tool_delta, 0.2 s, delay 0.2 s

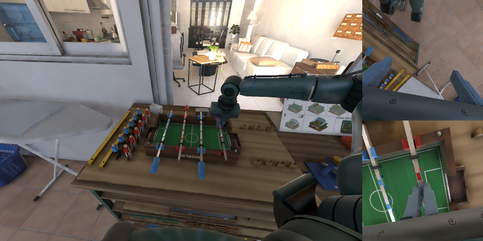R 180 390 468, 2 98 20, 99 0 -11, 7. L -304 90 47, 0 100 0, -93 0 -38, 110. Base. Head -22 38. Camera 483, 0 61 79, 100 0 0

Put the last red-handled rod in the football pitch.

R499499504500500500493 L500500500 B500500500 E501500
